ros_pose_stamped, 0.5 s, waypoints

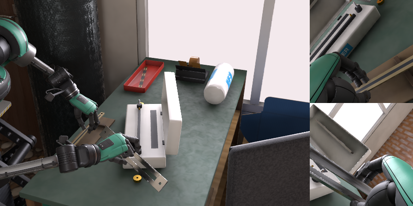R 645 -205 131, 44 42 -79, 57 54 61, 34, tips 14 21 124, 24 70 125, 6 70 126, -10 43 56, -22 42 51. L 427 37 48, -1 0 -100, -98 19 1, 11, tips 15 -34 124, 24 -59 126, 6 -60 125, -10 -40 59, -21 -40 54. Base. Camera 854 -1092 847, -12 85 -50, 99 14 -1
right_pose: {position: {x: 0.6446, y: -0.2053, z: 0.1307}, orientation: {x: 0.374, y: 0.869, z: 0.299, w: 0.127}}
right_gripper: {position: 0.0338}
right_thumb: {thumb_x: 0.0145, thumb_y: 0.0215, thumb_z: 0.1244}
right_index: {index_x: 0.0240, index_y: 0.0701, index_z: 0.1254}
right_middle: {middle_x: 0.0058, middle_y: 0.0704, middle_z: 0.1256}
right_ring: {ring_x: -0.0098, ring_y: 0.0434, ring_z: 0.0557}
right_little: {little_x: -0.0220, little_y: 0.0421, little_z: 0.0506}
left_pose: {position: {x: 0.4270, y: 0.0367, z: 0.0476}, orientation: {x: 0.637, y: -0.771, z: -0.001, w: 0.004}}
left_gripper: {position: 0.0106}
left_thumb: {thumb_x: 0.0151, thumb_y: -0.0338, thumb_z: 0.1242}
left_index: {index_x: 0.0240, index_y: -0.0590, index_z: 0.1259}
left_middle: {middle_x: 0.0061, middle_y: -0.0599, middle_z: 0.1252}
left_ring: {ring_x: -0.0096, ring_y: -0.0401, ring_z: 0.0588}
left_little: {little_x: -0.0213, little_y: -0.0403, little_z: 0.0537}
base: {forward: 0.0000, left: 0.0000, turn_left: 0.000}

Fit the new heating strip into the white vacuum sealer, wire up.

right_pose: {position: {x: 0.6443, y: -0.2054, z: 0.1315}, orientation: {x: 0.374, y: 0.869, z: 0.299, w: 0.128}}
right_gripper: {position: 0.0191}
right_thumb: {thumb_x: 0.0195, thumb_y: 0.0575, thumb_z: 0.1114}
right_index: {index_x: 0.0218, index_y: 0.0519, index_z: 0.1200}
right_middle: {middle_x: 0.0054, middle_y: 0.0549, middle_z: 0.1202}
right_ring: {ring_x: -0.0099, ring_y: 0.0437, ring_z: 0.0555}
right_little: {little_x: -0.0217, little_y: 0.0421, little_z: 0.0506}
left_pose: {position: {x: 0.4273, y: 0.0366, z: 0.0582}, orientation: {x: 0.637, y: -0.771, z: -0.001, w: 0.004}}
left_gripper: {position: 0.0000}
left_thumb: {thumb_x: 0.0170, thumb_y: -0.0552, thumb_z: 0.1168}
left_index: {index_x: 0.0216, index_y: -0.0468, index_z: 0.1217}
left_middle: {middle_x: 0.0053, middle_y: -0.0499, middle_z: 0.1202}
left_ring: {ring_x: -0.0106, ring_y: -0.0418, ring_z: 0.0558}
left_little: {little_x: -0.0215, little_y: -0.0420, little_z: 0.0506}
base: {forward: 0.0001, left: 0.0000, turn_left: -0.001}
